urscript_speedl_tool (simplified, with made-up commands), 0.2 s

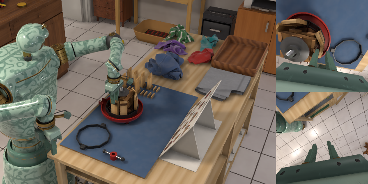R -327 1003 1052, 1 100 1, 71 0 -70, 34. L -110 1146 1571, -1 100 1, -46 0 -89, 22. Base. Camera 1297, 1 57 82, 100 -1 0

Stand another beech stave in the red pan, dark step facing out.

right: speedl(in_tool([0.000, 0.000, 0.000, 0.00, 0.00, 0.00]), a=5)
right: rq_move(176)
left: speedl(in_tool([-0.002, -0.004, -0.053, 0.00, 0.00, 0.00]), a=5)
left: rq_move(204)
set_base([0.000, 0.000, 0.00])
